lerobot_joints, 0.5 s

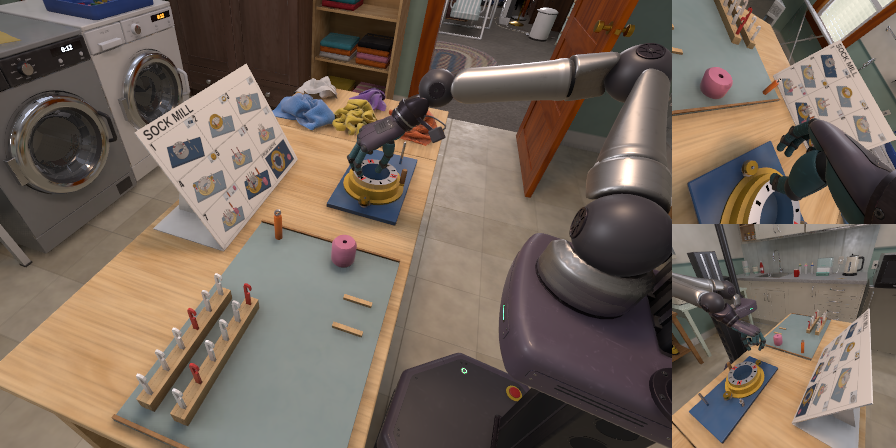R joints 89 69 81 105 -58 40 -38, 503 -204 131, 11 -13 -98, 78 63 0, 33, tips 15 23 124, 24 71 125, 6 71 125, -10 40 66, -21 39 60. Torso joints 618. Base. Camera 286 516 624, 28 -69 -67, -90 -43 7
{"j1.pos": 89.0, "j2.pos": 69.0, "j3.pos": 80.9, "j4.pos": 104.5, "j5.pos": -57.8, "j6.pos": 39.8, "j7.pos": -38.1, "grip.pos": 34, "thumb_x.pos": 14.9, "thumb_y.pos": 22.8, "thumb_z.pos": 124.5, "index_x.pos": 24.0, "index_y.pos": 71.0, "index_z.pos": 125.4, "middle_x.pos": 6.1, "middle_y.pos": 70.7, "middle_z.pos": 125.1, "ring_x.pos": -10.0, "ring_y.pos": 40.2, "ring_z.pos": 65.7, "little_x.pos": -21.2, "little_y.pos": 38.7, "little_z.pos": 59.9, "t1.pos": 618.2, "forward.pos": 0.0, "left.pos": 0.0, "turn_left.pos": 0.0}

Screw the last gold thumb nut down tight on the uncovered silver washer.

{"j1.pos": 88.8, "j2.pos": 70.0, "j3.pos": 81.4, "j4.pos": 104.1, "j5.pos": -57.9, "j6.pos": 41.1, "j7.pos": -39.7, "grip.pos": 35, "thumb_x.pos": 14.6, "thumb_y.pos": 22.3, "thumb_z.pos": 124.7, "index_x.pos": 24.0, "index_y.pos": 70.8, "index_z.pos": 125.4, "middle_x.pos": 6.1, "middle_y.pos": 70.7, "middle_z.pos": 125.2, "ring_x.pos": -10.0, "ring_y.pos": 40.3, "ring_z.pos": 65.9, "little_x.pos": -21.6, "little_y.pos": 38.8, "little_z.pos": 59.3, "t1.pos": 610.9, "forward.pos": 0.0, "left.pos": 0.0, "turn_left.pos": 0.0}
